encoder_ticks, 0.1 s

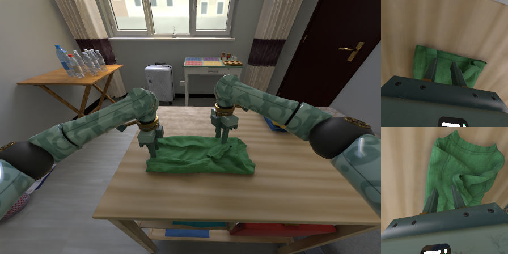R joints 102 19 -80 68 129 -125 -21, 626 -129 49, -10 -4 -99, -91 -40 11, 32. L joints 91 29 -70 91 125 -130 15, 571 143 33, -5 0 -100, 100 0 -5, 32. Torso joints 163. Base. Head 0 39. Camera 237 0 425, 78 0 -63, 0 -100 0
3208,2264,1135,2818,3515,622,1804,32,3086,2375,1255,3080,3471,569,2222,32,163,0,0,2048,2048,2491

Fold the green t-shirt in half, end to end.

3223,2270,1138,2842,3505,646,1852,32,3093,2369,1268,3067,3465,557,2173,32,163,0,0,2048,2048,2491
